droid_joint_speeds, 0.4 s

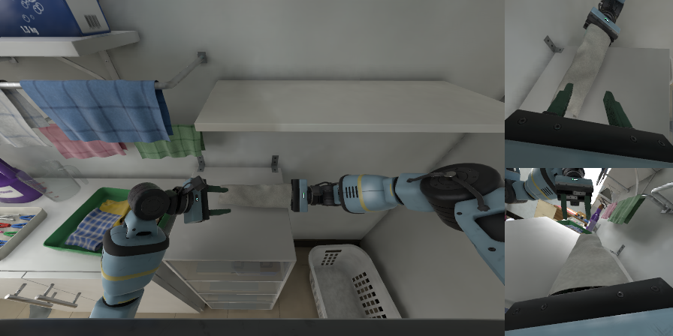R joints 101 27 -137 70 47 64 172, 524 -67 923, 3 100 -1, 75 -2 66, 39. L joints 32 10 -11 123 47 -87 121, 464 86 969, 43 -69 -59, -88 -18 -43, 55. Torso joints 472. Base. Head 0 43. Camera 152 0 1397, 73 0 -68, 0 -100 0

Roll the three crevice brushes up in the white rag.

[0.02, 0.02, 0.00, 0.04, 0.00, -0.02, -0.01, 0.73, 0.11, -0.03, -0.27, -0.11, -0.24, 0.20, -0.31, 0.47, 0.000, 0.000, 0.000, 0.000, 0.00, 0.00]
